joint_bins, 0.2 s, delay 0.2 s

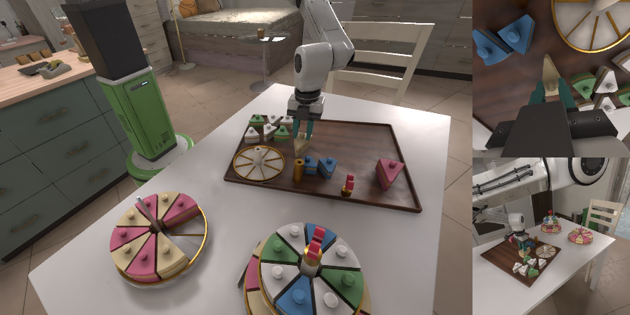R joints -66 80 122 102 -71 -62 35, 689 103 63, 0 0 -100, -98 -20 0, 29. Torso joints 491. Base. Camera 894 -450 484, -50 56 -66, 80 60 -10

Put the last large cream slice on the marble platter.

128 128 128 128 128 128 128 32 128 128 128 128
